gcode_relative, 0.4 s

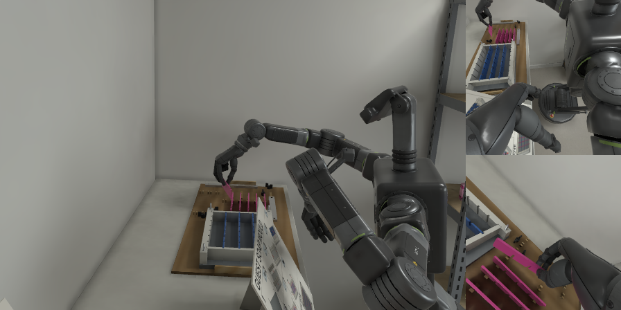R 621 -285 116, 1 1 -100, 91 41 1, 0, tips 15 39 124, 24 53 125, 6 53 125, -10 41 58, -22 41 53. L 187 278 202, -58 4 -81, -36 89 30, 96, tips 15 12 123, 21 -106 124, 4 -106 125, -13 -107 122, -28 -104 102. Base. Camera 196 1338 659, 23 -94 -25, -97 -25 4

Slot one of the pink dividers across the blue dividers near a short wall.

T1 G91 G1 X-16.1 Y39.0 Z14.7 A-0.1 B0.0 C16.0 S0.0
T1 M100 (ring) 0.1 1.1 -1.3
